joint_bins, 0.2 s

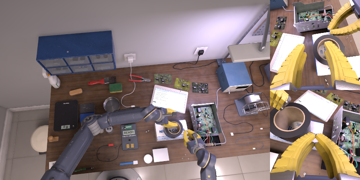R joints 20 40 -18 110 -146 77 -31, 624 -274 111, 58 46 -67, 62 -79 0, 0. L joints 56 8 -59 88 -148 78 -23, 657 -161 172, 30 -63 -72, -90 -43 0, 55. Camera 322 -41 1312, 35 15 -93, 39 -92 0

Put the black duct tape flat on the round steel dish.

125 126 127 123 128 122 125 0 125 125 127 121 128 122 126 126
